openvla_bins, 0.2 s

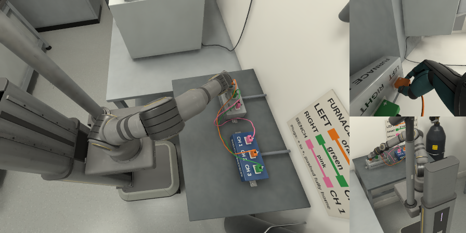R 268 -161 777, 70 23 68, -12 -89 44, 11, tips 13 22 104, 13 54 105, 6 38 52. Base. Camera 732, -8 -43 -90

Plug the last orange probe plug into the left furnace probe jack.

128 128 128 128 128 128 0 128 124 130 127 132 131 128 128 128 128 128 128
